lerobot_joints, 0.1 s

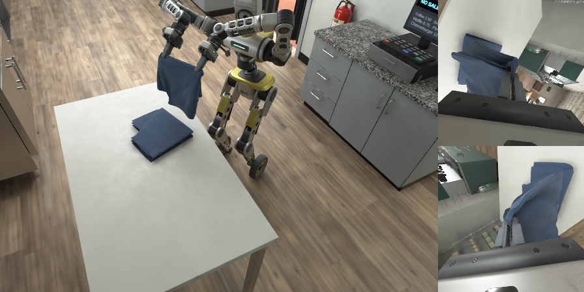R joints 136 53 -108 119 -103 67 -23, 500 -183 1163, 79 9 -61, -61 -2 -79, 7. L joints 150 14 -120 107 -92 59 3, 491 20 1164, 79 -2 -61, 61 2 79, 5. Torso joints 368. Base. Camera 1446 828 1937, -57 -40 -72, -60 80 3
{"right_j1.pos": 136.0, "right_j2.pos": 52.9, "right_j3.pos": -108.2, "right_j4.pos": 118.7, "right_j5.pos": -102.9, "right_j6.pos": 66.9, "right_j7.pos": -23.2, "right_grip.pos": 6, "left_j1.pos": 149.5, "left_j2.pos": 13.7, "left_j3.pos": -120.4, "left_j4.pos": 107.2, "left_j5.pos": -91.6, "left_j6.pos": 59.3, "left_j7.pos": 3.3, "left_grip.pos": 4, "t1.pos": 368.0, "forward.pos": 0.0, "left.pos": 0.0, "turn_left.pos": 0.0}

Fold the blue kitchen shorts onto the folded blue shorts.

{"right_j1.pos": 136.0, "right_j2.pos": 52.6, "right_j3.pos": -108.2, "right_j4.pos": 118.5, "right_j5.pos": -103.1, "right_j6.pos": 67.3, "right_j7.pos": -23.0, "right_grip.pos": 6, "left_j1.pos": 149.7, "left_j2.pos": 14.0, "left_j3.pos": -120.6, "left_j4.pos": 107.6, "left_j5.pos": -91.7, "left_j6.pos": 59.5, "left_j7.pos": 3.4, "left_grip.pos": 0, "t1.pos": 368.1, "forward.pos": 0.0, "left.pos": 0.0, "turn_left.pos": -4.3}
